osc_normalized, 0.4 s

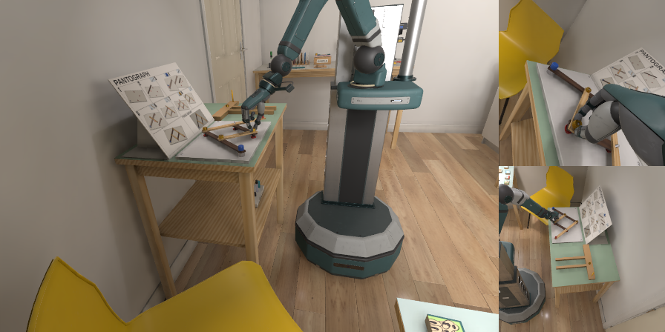R 378 -407 852, 4 -5 -100, 59 -80 6, 0, tips 5 34 123, 19 56 125, 6 44 69. Base. Camera 1284 -165 1174, -85 -25 -46, -25 97 -7

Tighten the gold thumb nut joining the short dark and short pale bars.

[0.000, 0.000, 0.000, 0.000, 0.000, 0.000, 0.80, -0.042, -0.146, 0.036, -0.013, 0.136, 0.036, 0.000, 0.000, 0.008, 0.000, 0.000, 0.000]
